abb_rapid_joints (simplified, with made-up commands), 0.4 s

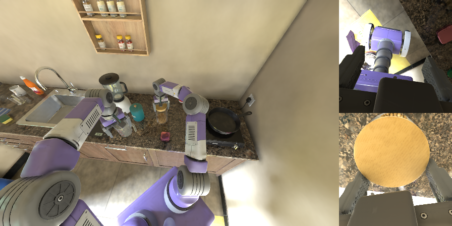R joints 36 41 35 73 137 -74 -151, 523 -364 206, 0 1 -100, -42 -91 -1, 93. L joints -39 32 -4 80 -14 80 39, 428 -39 360, 0 0 -100, 0 -100 0, 94. Torso joints 351. Camera 30 -48 874, 49 -39 -78, -63 -78 0
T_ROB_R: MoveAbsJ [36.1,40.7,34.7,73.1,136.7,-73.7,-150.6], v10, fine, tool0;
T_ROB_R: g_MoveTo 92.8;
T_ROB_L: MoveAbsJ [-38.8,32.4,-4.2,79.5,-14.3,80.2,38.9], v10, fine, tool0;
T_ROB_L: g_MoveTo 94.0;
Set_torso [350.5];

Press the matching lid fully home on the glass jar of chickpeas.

T_ROB_R: MoveAbsJ [36.5,41.4,34.4,73.3,136.1,-72.5,-150.7], v30, fine, tool0;
T_ROB_R: g_MoveTo 86.0;
